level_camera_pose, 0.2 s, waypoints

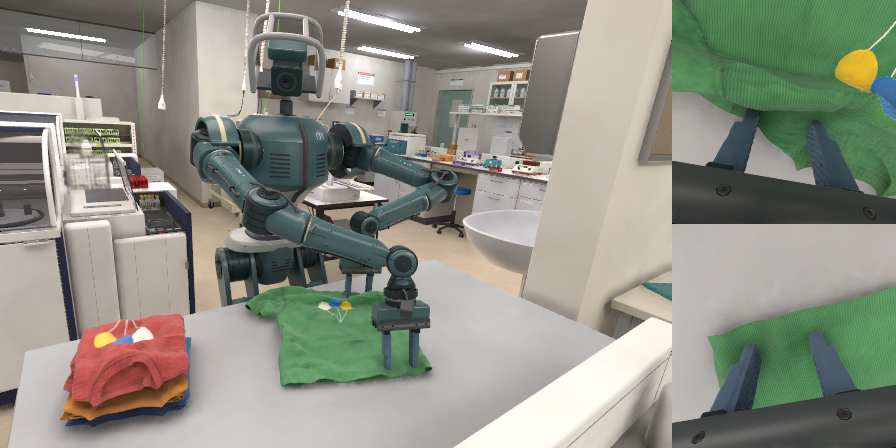R 164 476 666, 7 97 -24, -98 2 -19, 45. L 93 478 964, 0 100 -1, -98 0 -17, 45. Base. Camera 1292, 2 27 96, 100 -6 0
R541619416507597476402502481045 L523619491500600499402500483045 B500500500

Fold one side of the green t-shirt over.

R541620416507597477402502481045 L523620491500600500402500483045
